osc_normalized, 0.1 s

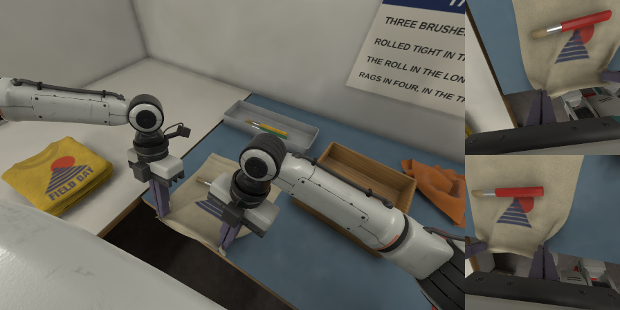R 292 123 34, -25 16 -96, -18 -98 -12, 2. L 293 302 34, -29 -8 -95, -11 -99 12, 2. Base. Head 25 48. Camera 141 34 523, 61 28 -74, 42 -91 0

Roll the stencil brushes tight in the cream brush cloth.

[-0.021, 0.004, -0.013, 0.002, 0.014, 0.001, 0.95, -0.024, 0.003, -0.010, 0.004, 0.027, -0.001, 0.94, 0.000, 0.000, 0.000, 0.000, 0.000]
